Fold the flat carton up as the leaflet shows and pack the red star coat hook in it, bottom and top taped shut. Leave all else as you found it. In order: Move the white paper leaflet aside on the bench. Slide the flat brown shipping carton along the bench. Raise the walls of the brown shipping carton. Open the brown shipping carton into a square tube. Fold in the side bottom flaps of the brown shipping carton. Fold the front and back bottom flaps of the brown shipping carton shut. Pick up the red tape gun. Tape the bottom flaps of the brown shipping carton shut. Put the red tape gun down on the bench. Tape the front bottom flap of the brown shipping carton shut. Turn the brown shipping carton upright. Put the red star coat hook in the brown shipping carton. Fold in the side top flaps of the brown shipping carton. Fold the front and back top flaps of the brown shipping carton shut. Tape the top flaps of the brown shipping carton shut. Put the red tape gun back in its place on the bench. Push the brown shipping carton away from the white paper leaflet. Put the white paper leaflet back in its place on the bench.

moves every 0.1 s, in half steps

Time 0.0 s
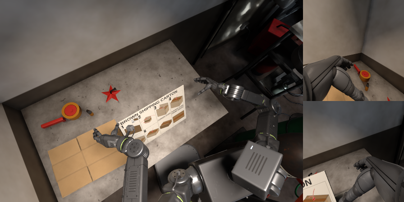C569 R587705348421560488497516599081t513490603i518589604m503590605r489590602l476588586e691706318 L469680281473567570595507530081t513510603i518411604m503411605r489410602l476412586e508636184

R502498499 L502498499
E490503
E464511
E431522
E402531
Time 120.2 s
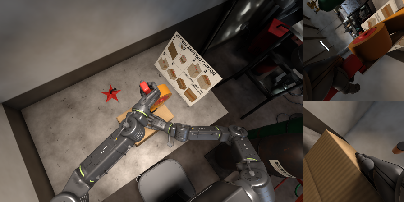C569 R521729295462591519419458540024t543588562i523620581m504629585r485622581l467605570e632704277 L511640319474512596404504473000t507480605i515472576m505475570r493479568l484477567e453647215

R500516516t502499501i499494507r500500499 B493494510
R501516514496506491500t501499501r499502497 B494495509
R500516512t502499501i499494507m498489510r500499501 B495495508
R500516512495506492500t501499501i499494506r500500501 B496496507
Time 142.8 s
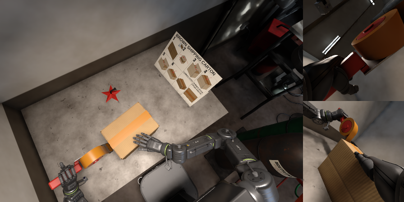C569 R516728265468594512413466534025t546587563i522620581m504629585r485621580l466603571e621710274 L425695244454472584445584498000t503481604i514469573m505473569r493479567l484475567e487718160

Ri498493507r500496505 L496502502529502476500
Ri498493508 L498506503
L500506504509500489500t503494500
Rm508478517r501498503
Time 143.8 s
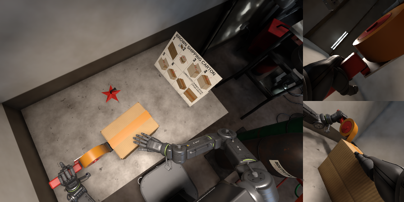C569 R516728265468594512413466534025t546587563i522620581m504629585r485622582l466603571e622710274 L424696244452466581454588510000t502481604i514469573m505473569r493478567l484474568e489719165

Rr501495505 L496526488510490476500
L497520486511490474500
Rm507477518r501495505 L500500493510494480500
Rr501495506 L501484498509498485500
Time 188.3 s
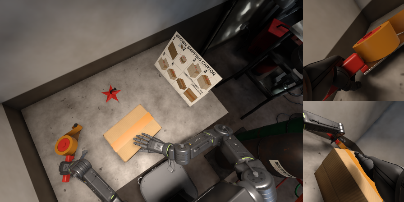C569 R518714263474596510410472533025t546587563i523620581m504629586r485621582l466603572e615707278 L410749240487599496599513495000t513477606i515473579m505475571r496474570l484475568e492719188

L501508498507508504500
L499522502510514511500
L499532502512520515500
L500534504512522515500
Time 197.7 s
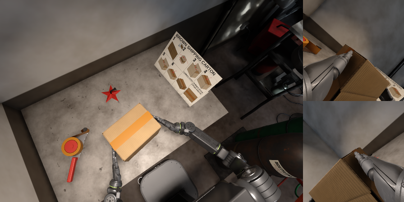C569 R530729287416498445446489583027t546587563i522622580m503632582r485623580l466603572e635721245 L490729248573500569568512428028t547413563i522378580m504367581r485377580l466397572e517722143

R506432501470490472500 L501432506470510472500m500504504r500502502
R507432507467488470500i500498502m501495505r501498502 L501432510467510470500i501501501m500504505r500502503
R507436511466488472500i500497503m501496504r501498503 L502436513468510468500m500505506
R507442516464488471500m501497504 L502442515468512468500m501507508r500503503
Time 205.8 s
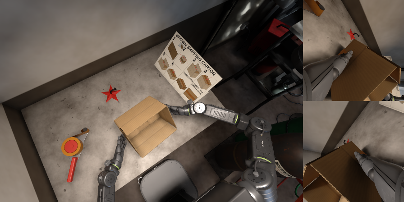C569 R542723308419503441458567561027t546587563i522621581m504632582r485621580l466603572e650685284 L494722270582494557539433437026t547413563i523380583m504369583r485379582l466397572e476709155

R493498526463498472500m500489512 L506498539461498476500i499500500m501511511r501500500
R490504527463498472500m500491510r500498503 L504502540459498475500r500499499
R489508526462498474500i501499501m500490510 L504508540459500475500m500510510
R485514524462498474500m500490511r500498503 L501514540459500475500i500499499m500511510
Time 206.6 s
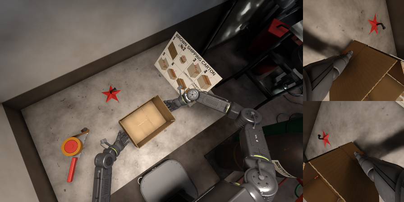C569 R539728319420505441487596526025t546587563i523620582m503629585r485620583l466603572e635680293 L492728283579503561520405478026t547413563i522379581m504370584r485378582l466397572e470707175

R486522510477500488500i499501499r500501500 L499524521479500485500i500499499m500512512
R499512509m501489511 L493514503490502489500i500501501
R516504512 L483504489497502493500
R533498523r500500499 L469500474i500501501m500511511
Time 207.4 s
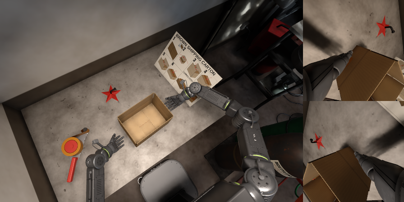C569 R547728326420504441489597521021t546587563i522621581m504621593r485622581l466603572e635680293 L484727278579504561518403483021t547413563i522379581m504380595r485378582l466397572e467704171

R555402494535500527500r500500499 L489402446535500527500m500493493
R536426492525500520500m500504496 L497426463526502519500m500494494
Rr500501498 L500458481515502509500
R503486499504498505500r500501499
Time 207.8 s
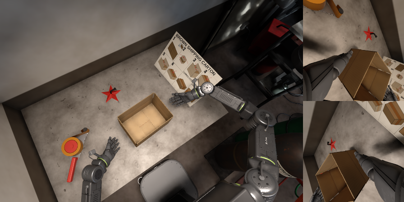C569 R554715326419504442477590537025t546587563i522621581m504629586r485621584l466603572e648674290 L482715271579504562530410468025t547413563i522379581m504371586r485378582l466397572e464699161

R500498500r500502498
hold
R502498497r500502498
hold
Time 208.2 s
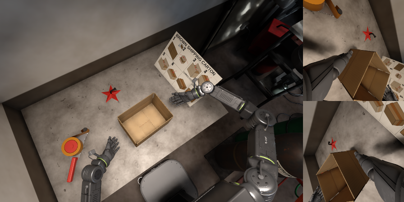C569 R554715326420503441476590537025t546587563i522621581m504629586r485622582l466603572e648674290 L482714271579503561530410467025t547413563i522379581m504371586r485378582l466397572e464699161

hold
R499498497 L499500497
hold
hold
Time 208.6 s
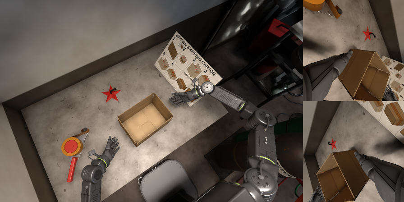C569 R554714326420503441476590537025t546587563i522621581m504629586r485622581l466603572e648674290 L482714271579503561529410467025t547413563i522379581m504371586r485378582l466397572e464699161

hold
L499498497
Rt509493503i499496504m499498502
Rt519472517i498487513m499490509r501495505l501499501
Rt513447532i497478518m499477516r502488511l503496505
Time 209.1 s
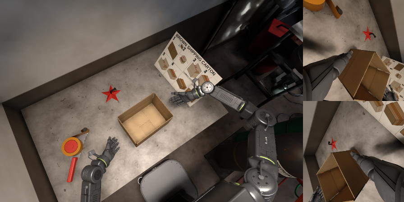C569 R554714326420503441476590537032t559574571i521614589m503623591r486619585l467602573e648674290 L482714271579503561529410467025t547413563i522379581m504371586r485378582l466397572e464699160

Rt485427538i496473518m500473515r503476517l507490510
Rt451425527m500475511r503474514l508489511
Rt456449512m500484505
Rt469472500i500496502m500489502l503496503
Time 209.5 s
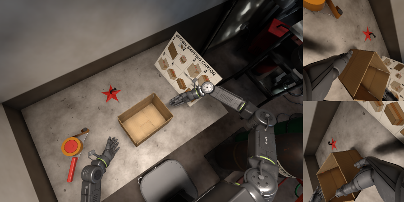C569 R554714326420503441476590537081t522496605i517590604m503594605r489592602l475590584e648674290 L482714271579503561529410467025t547413563i522379581m504371586r485378582l466397572e464699160

Rl502496503
Rt493496498
Rt497498499
R501496498
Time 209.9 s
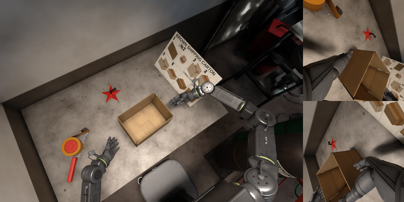C569 R554714326420503441476590537081t513490603i518589604m503590605r489591602l476588586e648674290 L482714271579503561529410467025t547413563i522379581m504371586r485378582l466397572e464699160

R505466492
R512428481
R518396471
R518386467
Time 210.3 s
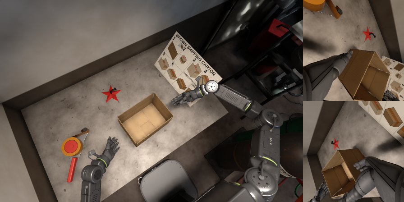C569 R556703323419503441477590537081t513489603i518589604m503590605r489591602l476588586e652670289 L482714271579503561529410467025t547413563i522379581m504371586r485378582l466397572e464699160

R514412473
R509448485
hold
hold
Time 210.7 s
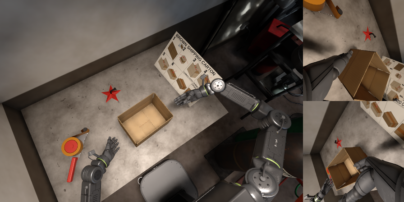C569 R558694321419503441477590537081t513489603i518589604m503590605r489591602l476588586e656665288 L482714271579503561529410467025t547413563i522379581m504371586r485378582l466397572e464699160

hold
hold
B501500502
B507499512
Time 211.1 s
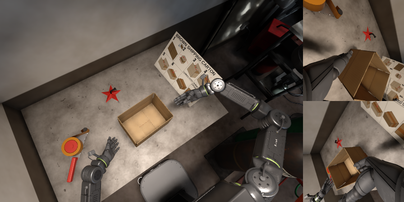C569 R558694321420503441476590537081t513489603i518589604m503590605r489591602l476588586e656665288 L482714271579503561530410467025t547413563i522379581m504371586r485378582l466397572e464699160

B515498528
B524497544
B531496557
B536495567
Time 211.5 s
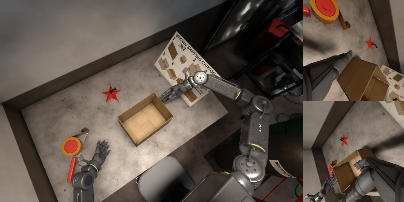C569 R534694327429503430471590533081t513489603i518589604m503590605r489591602l476588586e639666304 L466714267570503572534410472025t547413563i522379581m504371586r485378582l466397572e463699156

B539495573
B540496573
B538496569
B534496562
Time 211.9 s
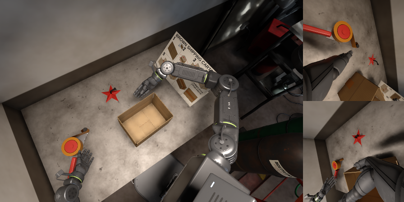C569 R498695329444503417465590527081t513489603i518589604m503590605r489591602l476588586e606666329 L444714257554504584539410479025t547413563i522379581m504371586r485378582l466397572e464699147

B527497551
B519498537
B510499520
hold
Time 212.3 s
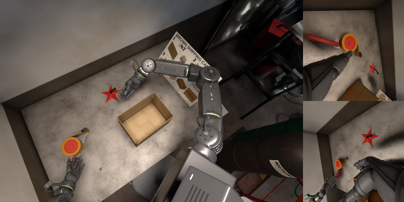C569 R482694327452503412463590523081t513489603i518589604m503590605r489591602l476588586e586665339 L435714250546503589541410483025t547413563i522379581m504371586r485378582l466397572e465698142

hold
hold
hold
hold
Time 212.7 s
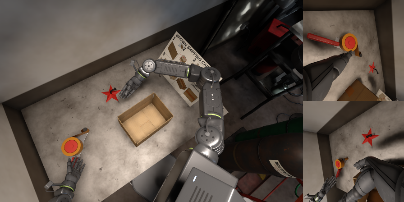C569 R483694327452503412463590523081t513489603i518589604m503590605r489591602l476588586e586666339 L435714250546503589541410483025t547413563i522379581m504371586r485378582l466397572e465699143

hold
hold
R502500499502500499500t500502501i500499500m500499500r500499500
R494512509514498493500t500512501i500494501m500493500r500493500l500496502
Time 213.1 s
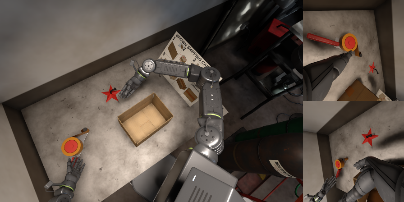C569 R483695328452504412463590524081t513490603i518588604m503589605r489590602l476588586e586665339 L435714250546503589541410483025t547413563i522379581m504371586r485378582l466397572e465699143

R483526521528496489500t500517501i500489501m500488500r500488500l500491504
R475534528540496484500i500486501m500487500r500488500l500492504
R472538530543496481500t500512500i500488500m500488500r500488500
R472538530545496480500t500505500i500489500m500488500r500488500l501493502
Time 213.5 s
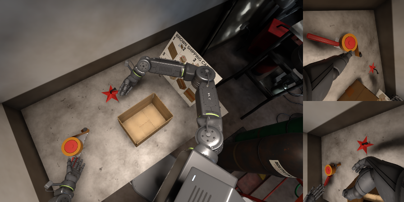C569 R479701332456526414470586541054t513508604i518573605m503574605r489575602l476579590e580666340 L435714250546503589541410483025t547413563i522379581m504371586r485378582l466397572e465699143

R474540529546496482500t500505500i500495500m500490500r500489500l501490502
R474540529547496481500t500505500i500495500m500495500r500495500
R474540529547496481500t500503500i500499500m499500500r500497500l500494500
R472540530546498479500t500513499i500493500m500498500
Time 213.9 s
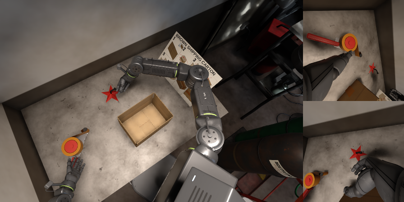C569 R475708337462549422477577559043t513512604i518568605m503567605r489567602l477570592e572665340 L435714250546503589541410483025t547413563i522379581m504371586r485378582l466397572e465699143

R471540529545496480500t499500500i500499500m500499500
R471540529546496482500t500511498i500493499m501495499
R473542528546496482500t500495501i500501500m500499500
R473542528547496481500
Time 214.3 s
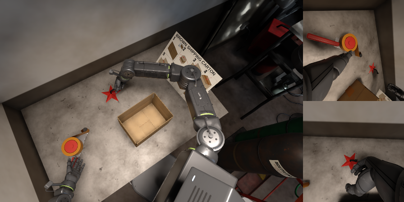C569 R470716343470571436483562577032t513520604i518563605m504564605r489566602l477568591e563666340 L435714250546503589541410483025t547413563i522379581m504371586r485378582l466397572e465699143

R473542528547496481500t500494501e437494491
R473542528547496481500e437498488
R473544528547496481500e437504484
R472544526546496482500e435508481
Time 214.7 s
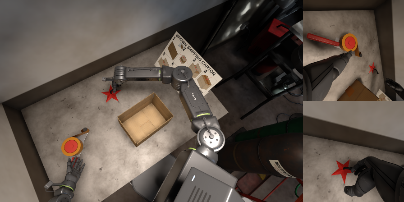C569 R465725349482589459487539591039t513514605i518565606m503565605r489566602l477568591e553665338 L435714250546503589541410483025t547413563i522379581m504371586r485378582l466397572e465699143

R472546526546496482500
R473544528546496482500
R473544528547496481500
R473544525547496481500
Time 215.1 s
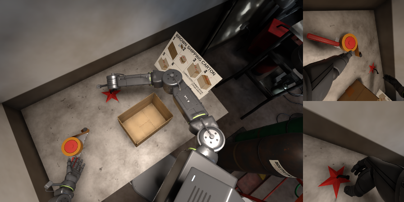C569 R461733355493598483487516598040t513514605i518565606m503565605r489566602l477568591e543667334 L435714250546503589541410483025t547413563i522379581m504371586r485378582l466397572e465699142

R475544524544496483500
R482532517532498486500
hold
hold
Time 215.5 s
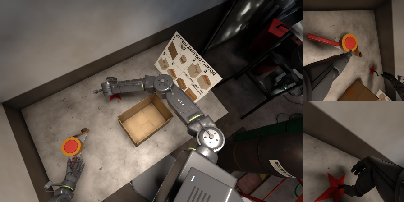C569 R458738358500600499486501599040t513514605i518565606m503565605r489566602l477568591e534670329 L435714250546503589541410483025t547413563i522379581m504371586r485378582l466397572e465699142

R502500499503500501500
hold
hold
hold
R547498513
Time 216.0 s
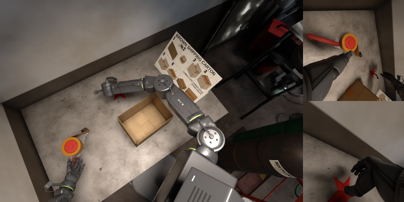C569 R458738358500600500486500599040t513514605i518565606m503565605r489566602l477568591e534670329 L435714250546503589541410483025t547413563i522379581m504371586r485378582l466397572e465699142

R583502524
R584530526e569502532
R551562516
R518580505
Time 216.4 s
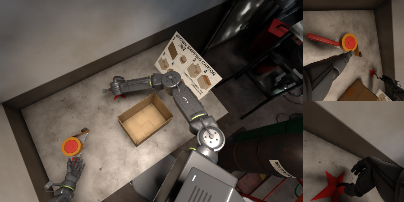C569 R469742362500600500486499599040t513514605i518565606m503565605r489566602l477568591e543671333 L435714250546503589541410483025t547413563i522379581m504371586r485378582l466397572e465698142

R504580499
R501562497
R503542498
R504522499
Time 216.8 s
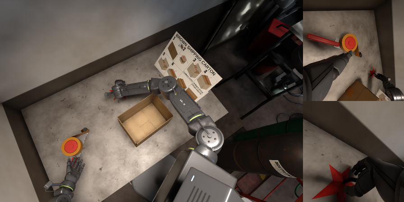C569 R469753362500600500486500599040t513514605i518565606m503565605r489566602l477568591e541677330 L435714250546503589540410483025t547413563i522379581m504371586r485378582l466397572e465698142

hold
R502502499
hold
hold
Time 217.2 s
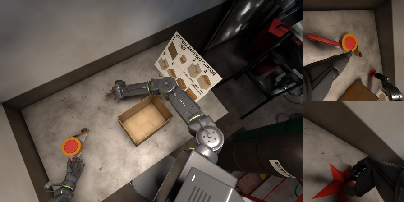C569 R469755362500600500486500599040t513514605i518565606m503565605r489566602l477568591e541678329 L435714250546503589541410483025t547413563i522379581m504371586r485378582l466397572e465698142

hold
Rt500506500i500495500m500495500r500495500l500494500
hold
Ri500494500m500495500r500495500l500494500
Rt500505500i500494500m500495500r500495500l500495500
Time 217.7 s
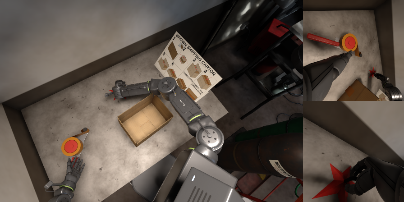C569 R469755362500600500486500599030t513519605i518561606m503561605r489562602l477562591e541678329 L435714250546503589541410482025t547413563i522379581m504371586r485378582l466397572e465698142

Rt500504500i500494500m500495500r500495500l500495500
Rt500504500i500494500m500495500r500495500l500495500
Rt500505500i500494500m500495500r500494500l500495500
Rt500505500i500494500m500495500r500495500l500495500
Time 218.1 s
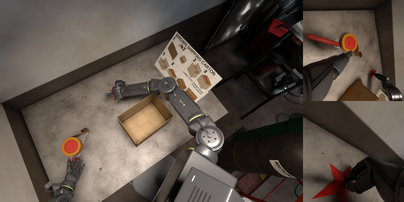C569 R469755362500600500486500599020t513522605i518554606m503556605r489556602l477557591e541678329 L435714250546503589541410482025t547413563i522379581m504371586r485378582l466397572e465698142

Rt500505500i500494500m500495500r500494500l500495500
Rt500505500i500494500m500495500r500494500l500501500
Rt500501500i500494500m500495500r500494500
Ri500493499m500495500r500494500
